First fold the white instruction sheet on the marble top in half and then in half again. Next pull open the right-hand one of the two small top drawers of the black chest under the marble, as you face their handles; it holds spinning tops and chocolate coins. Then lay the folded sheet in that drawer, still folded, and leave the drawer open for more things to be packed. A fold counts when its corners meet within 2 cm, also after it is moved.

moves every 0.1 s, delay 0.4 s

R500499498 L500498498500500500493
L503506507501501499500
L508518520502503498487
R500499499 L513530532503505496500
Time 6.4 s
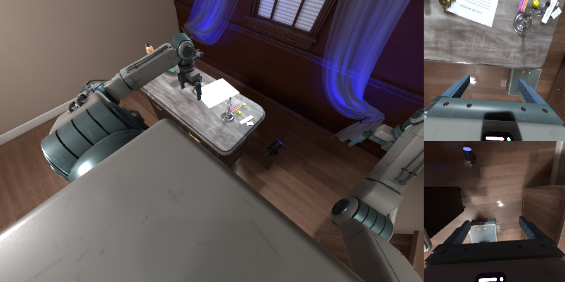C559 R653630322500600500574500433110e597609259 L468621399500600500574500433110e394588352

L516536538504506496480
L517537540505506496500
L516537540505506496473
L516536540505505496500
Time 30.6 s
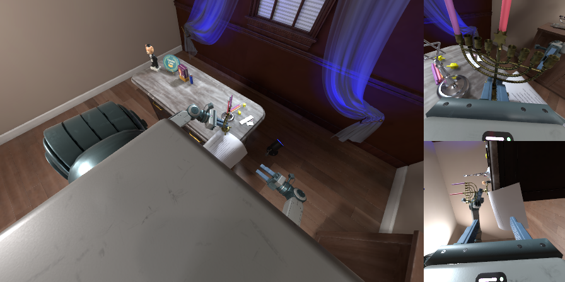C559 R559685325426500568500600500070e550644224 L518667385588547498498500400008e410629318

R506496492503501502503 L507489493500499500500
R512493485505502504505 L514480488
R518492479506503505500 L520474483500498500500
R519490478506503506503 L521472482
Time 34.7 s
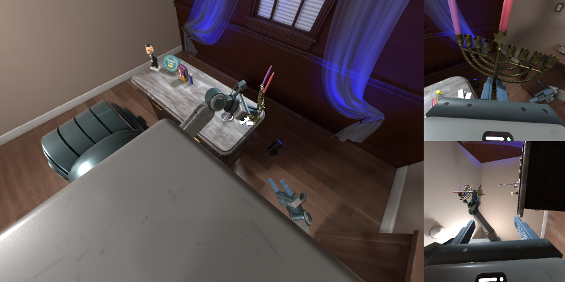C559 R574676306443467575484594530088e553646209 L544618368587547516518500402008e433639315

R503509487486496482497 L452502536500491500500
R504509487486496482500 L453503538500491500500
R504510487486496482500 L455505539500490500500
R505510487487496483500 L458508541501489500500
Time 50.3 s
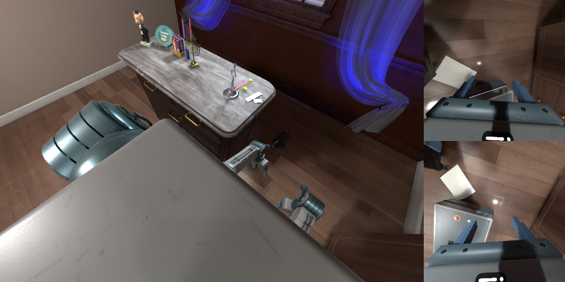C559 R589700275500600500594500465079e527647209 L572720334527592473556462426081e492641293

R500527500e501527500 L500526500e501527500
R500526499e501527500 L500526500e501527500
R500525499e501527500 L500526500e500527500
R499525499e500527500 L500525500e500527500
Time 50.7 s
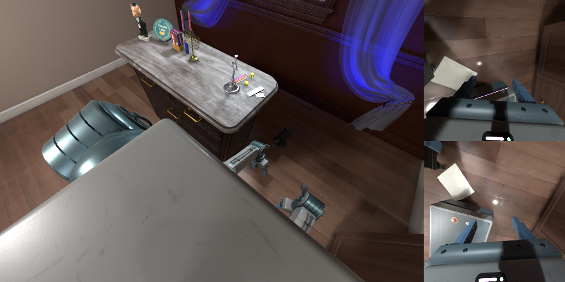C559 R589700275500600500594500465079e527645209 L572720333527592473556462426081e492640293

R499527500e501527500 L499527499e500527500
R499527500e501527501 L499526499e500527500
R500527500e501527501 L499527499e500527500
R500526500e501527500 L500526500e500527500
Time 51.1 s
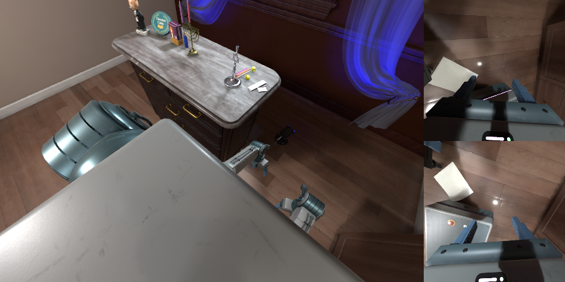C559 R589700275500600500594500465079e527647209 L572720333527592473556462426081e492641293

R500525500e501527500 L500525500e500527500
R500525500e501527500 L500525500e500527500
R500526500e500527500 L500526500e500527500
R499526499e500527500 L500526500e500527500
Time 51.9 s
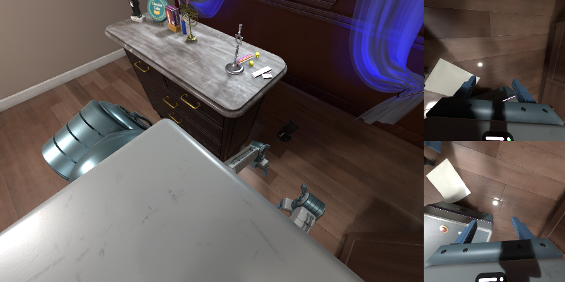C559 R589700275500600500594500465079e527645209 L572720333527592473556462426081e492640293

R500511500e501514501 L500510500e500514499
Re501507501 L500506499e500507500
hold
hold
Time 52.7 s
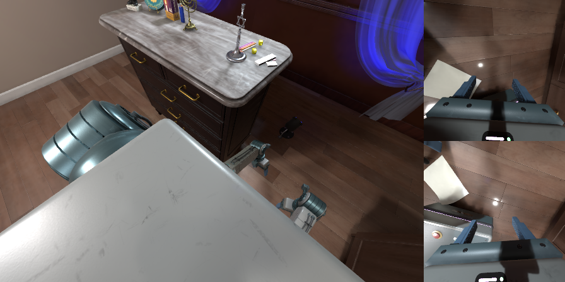C559 R589698275500600500594500465079e527645209 L572718333527592473556462426081e491640292

R499514500e500515500 L499514500e500515500
R499520500e500522500 L499520500e500523499
R499526500e500525500 L500526500e500525501
R500532499e501527499 L500532500e501526502
R500531499e501528499 L500531500e501527502
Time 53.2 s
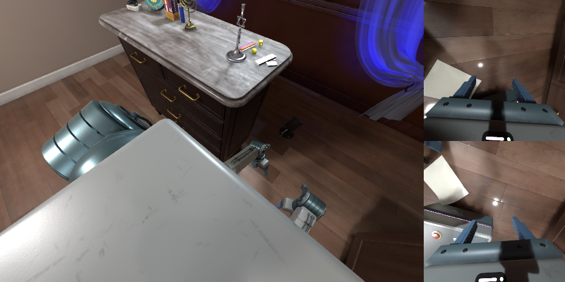C559 R589699275500600500594500465079e527645209 L572719333527592473556462426081e492640292

R500530499e501528499 L500529500e501527501
R500527500e501527500 L500527500e500527500
R500525500e500527501 L500525500e500527500
R500525500e500527501 L500525500e500527500
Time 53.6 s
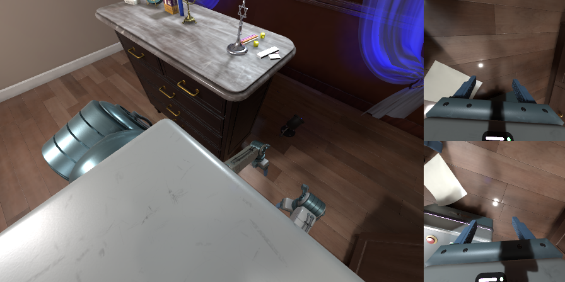C559 R589699275500600500594500465079e527645209 L572720333527592473556462426081e492640292

R500526500e500527501 L500525500e500527500
R499527500e500527500 L499526500e500527500
R499527500e500527500 L499526500e500527500
R499526500e500527500 L499526500e500527500
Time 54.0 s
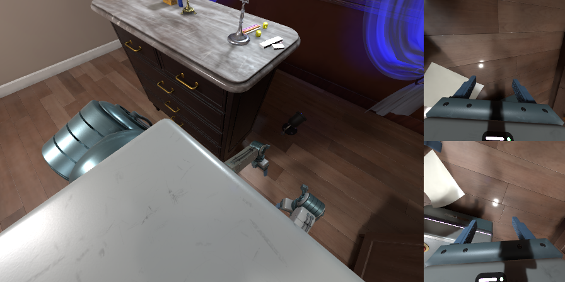C559 R589700275500600500594500465079e527645209 L572720333527592473556462426081e492640293

R500525500e500527500 L500525500e500527499
R500525500e501527500 L500526500e500527500
R500526500e501527500 L500526500e500527500
R500526500e501527500 L500526500e500527500
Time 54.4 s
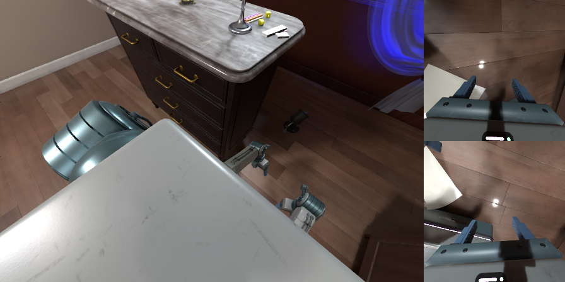C559 R589700275500600500594500465079e527645209 L572720333527592473556462426081e492640293

R500526500e500527500 L500525500e500527500
R500523500e500527500 L500523500e500527498
R500518500e500525501 L500518500e499526497
R500511500e500518501 L500511500e500518497
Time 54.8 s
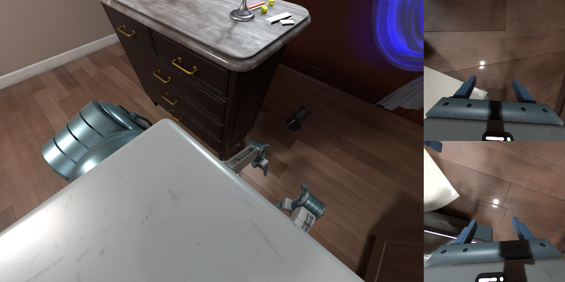C559 R589700275500600500594500465079e527645209 L572720333527592473556462426081e492640293

L500505500
hold
hold
hold
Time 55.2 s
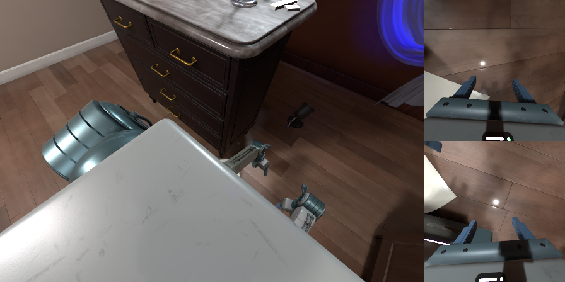C559 R589699275500600500594500465079e527647209 L572720334527592473556462426081e492641292

L486505499505505500500
L472511498510510501500
L460515496513514501500
L458516497514515502500
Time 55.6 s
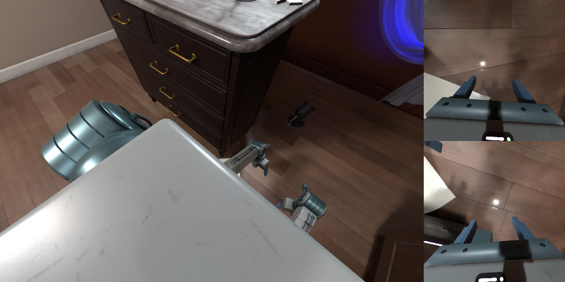C559 R589698275500600500594500465079e527645209 L572718334527592473556462426081e492640292

L457517497514515502500
L458517497514516502500
L457517497514516502500
L458516497514516501500
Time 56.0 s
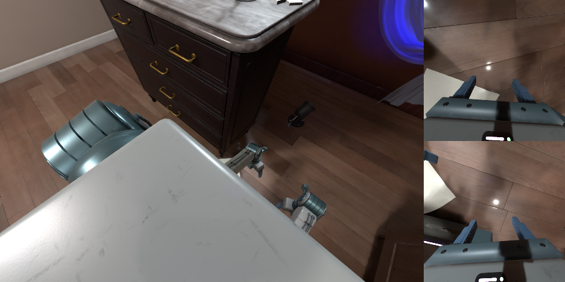C559 R589698275500600500594500465079e527645209 L563722333524595480547471417081e487642287

L460517497513515501500
L463517498512514501500
L469517499509511501500
L474518500505509501500
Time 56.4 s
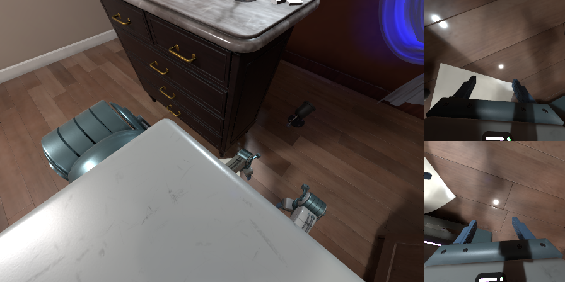C559 R589698275500600500594500465079e527645209 L550727332519598490533484407081e477644279

L478519501503507501500
L481519501501505500500
L487513501501503500500
hold
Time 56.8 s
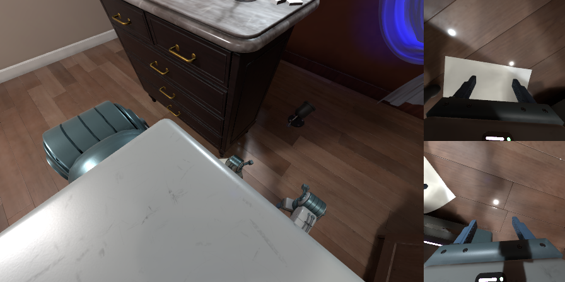C559 R590698275500600500594500465079e527645209 L537734331518598502516499401081e468646272

hold
hold
L502505501500501503500
L504511503499501505500
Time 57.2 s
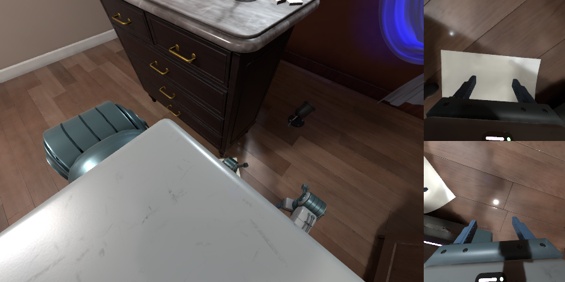C559 R590698275500600500594500465079e527645209 L531740331517598502511500401081e464646273

L507515505499501507500
L506516505499500508500
L506516505499500508500
L506515505499500507500
L504510504499501505500
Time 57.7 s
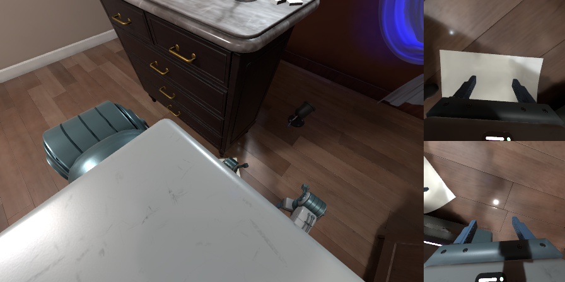C559 R590698275500600500594500465079e527645209 L531742332515599502509501400081e465646275

hold
L500501500500500501500
hold
hold
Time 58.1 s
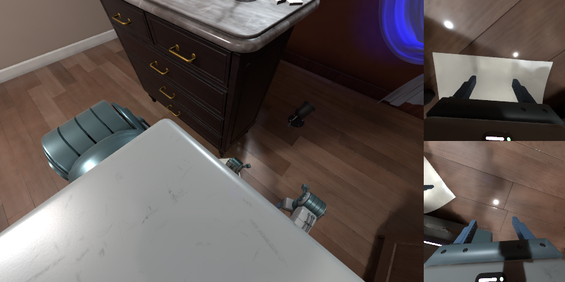C559 R590698275500600500594500465079e527645209 L533748334506600501509500400081e473645281

hold
L500500500
L500502500
L500504500
L500506501
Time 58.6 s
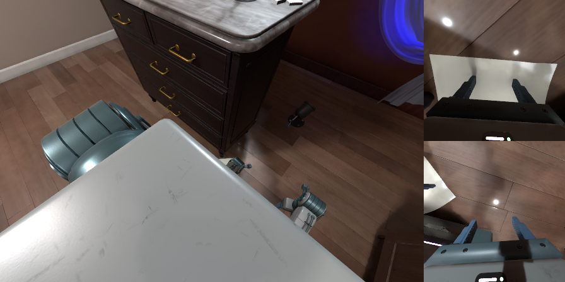C559 R589698275500600500594500465079e527645209 L534749334503600500509500400081e475645283

L500506500
L500506500
L500499499
hold
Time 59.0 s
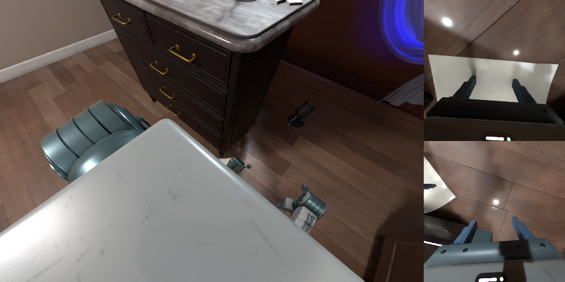C559 R589698275500600500594500465079e527645209 L534750334503600500509500400081e475645284

hold
L500499500
hold
hold
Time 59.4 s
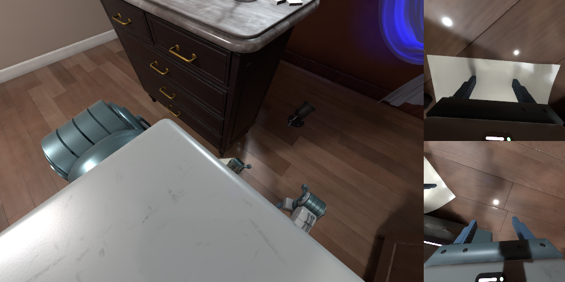C559 R590698275500600500594500465079e527645209 L534751334503600500509500400081e476645285

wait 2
L502500500
L505500500
L509501500
L514501500
L518501499
L522501499
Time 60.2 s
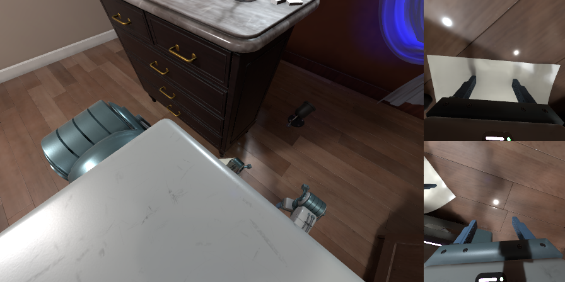C559 R590698275500600500594500465079e527645209 L534751334503600500509500400081e476645285

L523501499
L525501499
L524500499
L524500499
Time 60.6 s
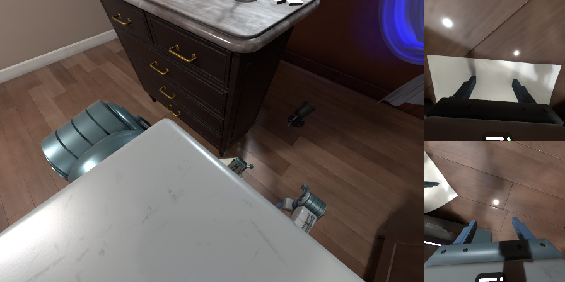C559 R590698275500600500594500465079e527645209 L538751335503600500509500400081e479644287

L522500499
L520500499
L515500500
L511500500
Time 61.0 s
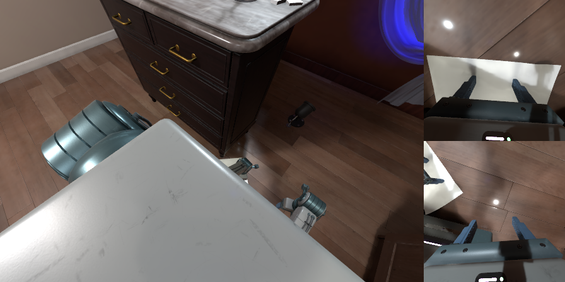C559 R590698275500600500594500465079e527645209 L545751334503600500509500400081e486642290

hold
hold
hold
hold
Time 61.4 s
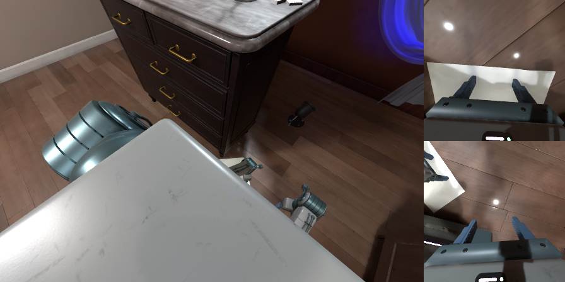C559 R590698275500600500594500465079e527645209 L552751334503600500509500400081e492639293

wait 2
L499492500
L497487500
L487485500500500500500
L476489499500500501500
L466494500500499502500
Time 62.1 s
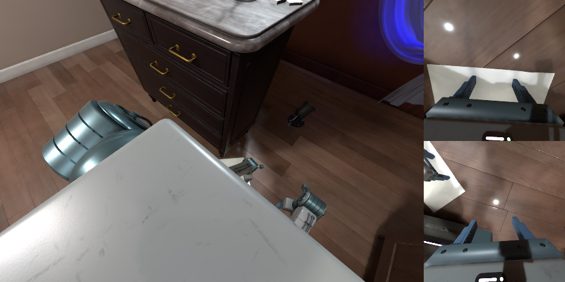C559 R589698275500600500594500465079e527645209 L553751334503600500509500400081e494639294

L462497500
L462499500500499502500
L465501499
L475505500
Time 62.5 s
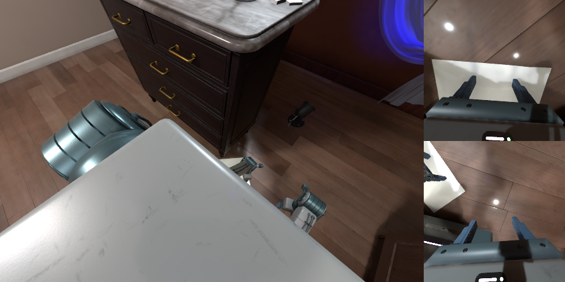C559 R589698275500600500594500465079e527645209 L551747334503600500509500400081e488641289

L486509500
L495508500
hold
hold
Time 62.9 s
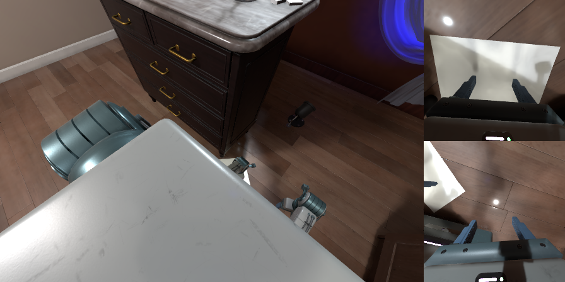C559 R589698275500600500594500465079e527645209 L539747334501600500510500400081e478644284

hold
hold
hold
hold
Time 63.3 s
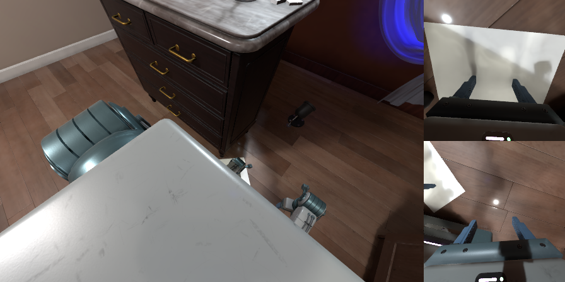C559 R589698275500600500594500465079e527645209 L534750334501600500510500400081e476645284

L501499500
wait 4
L500501501
L500503501
L500504501
L500505500
L500505500
L500499500
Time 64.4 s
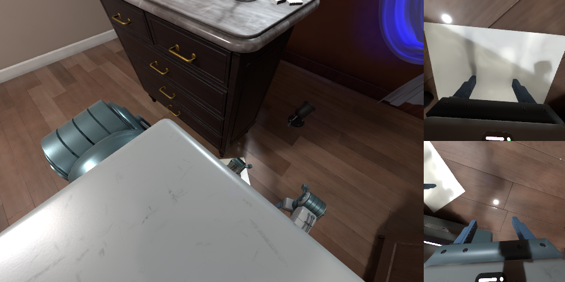C559 R589698275500600500594500465079e527645209 L534750334501600500510500400081e477645285

hold
hold
hold
hold
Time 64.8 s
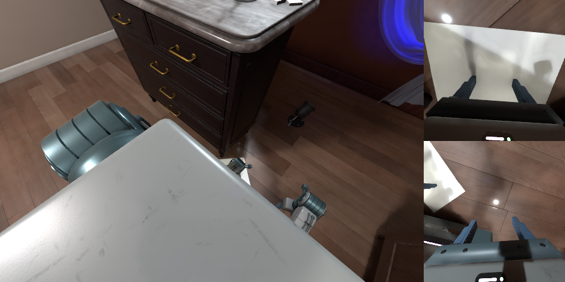C559 R590698275500600500594500465079e527645209 L534751334500600500510500400081e478644286

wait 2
L499500499500499500500
L498501499
L498502499
L499502499500500501494
hold
